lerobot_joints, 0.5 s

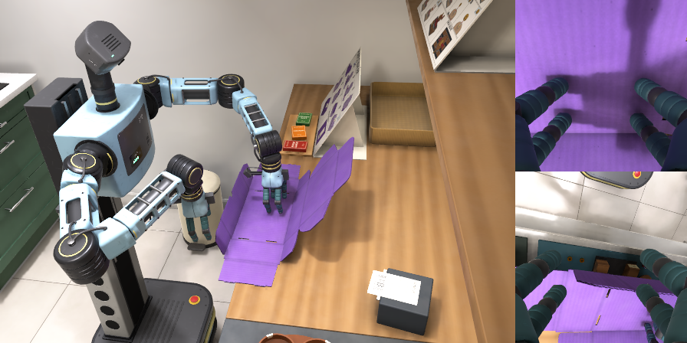R joints 70 69 -62 134 -84 90 139, 351 -185 965, 0 21 -98, -26 95 20, 68, tips 18 -42 131, 19 42 131, -19 42 131, -19 -42 131. L joints 88 19 -97 80 -95 80 151, 524 43 879, 8 0 -100, 3 100 0, 56, tips 19 37 131, 19 -36 131, -19 -36 131, -19 36 131. Torso joints 663. Base. Camera 736 -1126 1838, -18 80 -58, 98 18 -6
{"right_j1.pos": 69.6, "right_j2.pos": 68.9, "right_j3.pos": -62.1, "right_j4.pos": 133.7, "right_j5.pos": -83.9, "right_j6.pos": 90.4, "right_j7.pos": 138.8, "right_grip.pos": 61, "right_thumb_x.pos": 18.3, "right_thumb_y.pos": -42.1, "right_thumb_z.pos": 130.9, "right_index_x.pos": 18.6, "right_index_y.pos": 41.8, "right_index_z.pos": 131.0, "right_middle_x.pos": -18.6, "right_middle_y.pos": 42.0, "right_middle_z.pos": 131.3, "right_ring_x.pos": -18.6, "right_ring_y.pos": -41.8, "right_ring_z.pos": 131.0, "left_j1.pos": 88.0, "left_j2.pos": 18.6, "left_j3.pos": -96.7, "left_j4.pos": 80.2, "left_j5.pos": -94.6, "left_j6.pos": 80.2, "left_j7.pos": 150.6, "left_grip.pos": 51, "left_thumb_x.pos": 18.6, "left_thumb_y.pos": 36.6, "left_thumb_z.pos": 131.1, "left_index_x.pos": 18.6, "left_index_y.pos": -36.1, "left_index_z.pos": 131.0, "left_middle_x.pos": -18.6, "left_middle_y.pos": -36.3, "left_middle_z.pos": 130.9, "left_ring_x.pos": -18.6, "left_ring_y.pos": 36.2, "left_ring_z.pos": 131.1, "t1.pos": 663.1, "forward.pos": 0.0, "left.pos": 0.0, "turn_left.pos": 0.0}

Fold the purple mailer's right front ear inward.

{"right_j1.pos": 60.4, "right_j2.pos": 80.1, "right_j3.pos": -65.5, "right_j4.pos": 135.7, "right_j5.pos": -88.5, "right_j6.pos": 77.8, "right_j7.pos": 144.8, "right_grip.pos": 60, "right_thumb_x.pos": 18.3, "right_thumb_y.pos": -41.5, "right_thumb_z.pos": 131.5, "right_index_x.pos": 18.6, "right_index_y.pos": 41.2, "right_index_z.pos": 131.0, "right_middle_x.pos": -18.6, "right_middle_y.pos": 41.8, "right_middle_z.pos": 131.1, "right_ring_x.pos": -18.6, "right_ring_y.pos": -42.0, "right_ring_z.pos": 131.0, "left_j1.pos": 87.4, "left_j2.pos": 18.7, "left_j3.pos": -97.3, "left_j4.pos": 80.5, "left_j5.pos": -95.5, "left_j6.pos": 79.1, "left_j7.pos": 150.9, "left_grip.pos": 55, "left_thumb_x.pos": 18.7, "left_thumb_y.pos": 37.9, "left_thumb_z.pos": 131.0, "left_index_x.pos": 18.6, "left_index_y.pos": -39.9, "left_index_z.pos": 131.5, "left_middle_x.pos": -18.6, "left_middle_y.pos": -36.9, "left_middle_z.pos": 131.0, "left_ring_x.pos": -18.6, "left_ring_y.pos": 35.7, "left_ring_z.pos": 131.3, "t1.pos": 662.4, "forward.pos": -0.1, "left.pos": 0.0, "turn_left.pos": 0.0}
